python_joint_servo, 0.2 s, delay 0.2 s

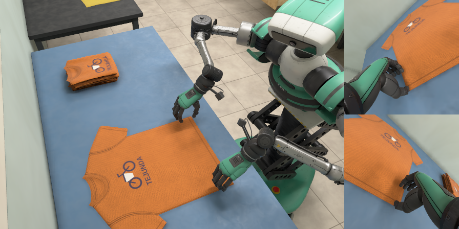R joints 107 48 -90 122 -126 82 -101, 533 -102 840, 0 -1 -100, 100 -5 0, 45, tips 15 17 124, 21 77 125, 4 77 125, -12 78 122, -27 80 109. L joints 79 66 -60 123 54 -76 52, 544 215 841, 0 0 -100, -100 4 0, 45, tips 15 -17 124, 21 -77 125, 4 -77 125, -12 -78 122, -27 -80 110. Torso joints 131. Base. Camera 941 627 1753, -29 -62 -73, -91 42 0
right.servo_j([1.859, 0.834, -1.571, 2.121, -2.199, 1.436, -1.766])
right.gripper.move(0.045)
right.move_thumb(0.015, 0.017, 0.124)
right.move_index(0.021, 0.077, 0.125)
right.move_middle(0.004, 0.077, 0.125)
right.move_ring(-0.012, 0.078, 0.122)
right.move_little(-0.027, 0.080, 0.109)
left.servo_j([1.383, 1.149, -1.048, 2.144, 0.950, -1.335, 0.911])
left.gripper.move(0.045)
left.move_thumb(0.015, -0.017, 0.124)
left.move_index(0.021, -0.077, 0.125)
left.move_middle(0.004, -0.077, 0.125)
left.move_ring(-0.012, -0.078, 0.122)
left.move_little(-0.027, -0.080, 0.110)
torso.move(0.131)
base.move(0.000, 0.000, 0.000)

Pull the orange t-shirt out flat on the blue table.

right.servo_j([1.835, 0.839, -1.591, 2.114, -2.233, 1.410, -1.761])
right.move_index(0.021, 0.076, 0.125)
right.move_ring(-0.012, 0.077, 0.122)
left.servo_j([1.393, 1.145, -1.104, 2.138, 0.920, -1.301, 0.935])
left.gripper.move(0.044)
left.move_index(0.021, -0.076, 0.125)
left.move_little(-0.027, -0.079, 0.110)
